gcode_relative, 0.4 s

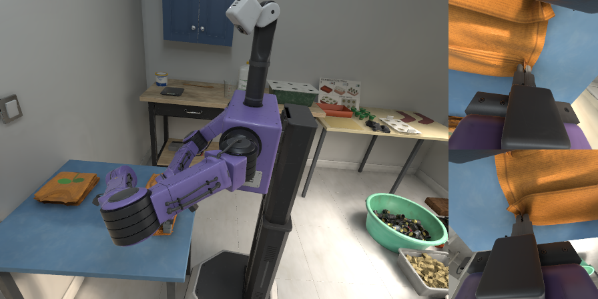R 287 196 817, 5 1 -100, 15 -99 0, 3. L 416 214 816, -5 -1 -100, -14 99 0, 4. Base. Camera 59 788 1507, 8 -87 -49, -99 -14 9

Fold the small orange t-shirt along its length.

T1 G91 G1 X-0.6 Y-0.6 Z3.9 A-0.1 B-0.2 C0.0 S0.0
T2 G91 G1 X0.5 Y-0.5 Z3.6 A0.0 B0.0 C0.0 S5.6
